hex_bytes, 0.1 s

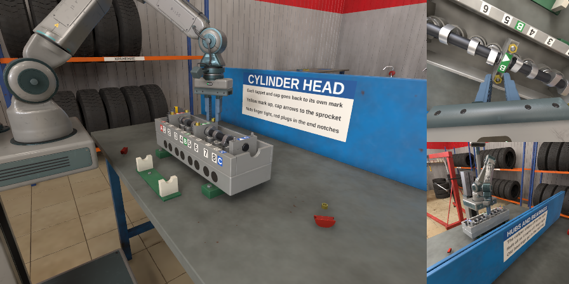R -1 189 754, 0 100 0, -90 0 45, 21. Base. Camera 1156, 0 34 94, 100 1 0

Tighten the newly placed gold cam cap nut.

7FF8018057FF802536CF1800800800
